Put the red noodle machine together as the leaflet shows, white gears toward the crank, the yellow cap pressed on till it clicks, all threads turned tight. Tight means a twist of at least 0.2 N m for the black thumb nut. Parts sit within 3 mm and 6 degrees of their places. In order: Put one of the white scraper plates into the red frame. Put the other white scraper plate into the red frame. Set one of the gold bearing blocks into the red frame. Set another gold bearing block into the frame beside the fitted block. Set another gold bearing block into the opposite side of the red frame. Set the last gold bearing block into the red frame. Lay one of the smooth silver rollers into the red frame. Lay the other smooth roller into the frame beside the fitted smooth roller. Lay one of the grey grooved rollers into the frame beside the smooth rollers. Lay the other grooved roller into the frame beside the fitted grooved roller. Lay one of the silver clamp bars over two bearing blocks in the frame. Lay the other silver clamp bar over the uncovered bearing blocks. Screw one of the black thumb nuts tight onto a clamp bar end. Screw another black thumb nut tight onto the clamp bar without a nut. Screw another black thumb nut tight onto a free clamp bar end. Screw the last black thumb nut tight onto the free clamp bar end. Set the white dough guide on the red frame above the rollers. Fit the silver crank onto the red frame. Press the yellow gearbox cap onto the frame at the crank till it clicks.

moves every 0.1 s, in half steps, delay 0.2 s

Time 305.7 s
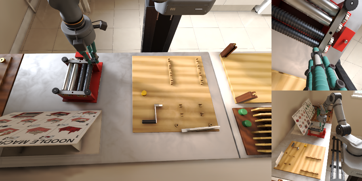C568 R451629341500600500410500544024e487519370

R499500503502608499500
R499500503500608500500e501502497
R499500503500608500500
R499500503500608500500
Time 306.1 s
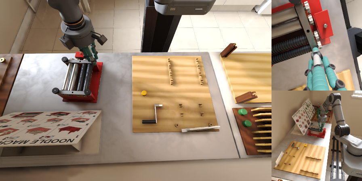C568 R451629341500600500471500596024e489520368

R501498502500608500500
R501498502500608500500
R501498502500608500500
R501498502500608500500
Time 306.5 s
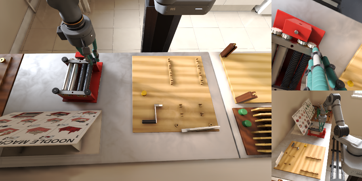C568 R451629341500600499551500586024e490520368

R499498503500608500500
R499498503500608500500
R499498503500608500500
R501498502502606499500
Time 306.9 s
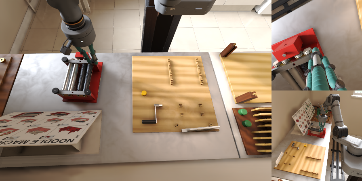C568 R451629341500600499598500522024e492521367

R501498502502608499500
R501498502500608500500
R499498503500600500500
R499498503500562500500
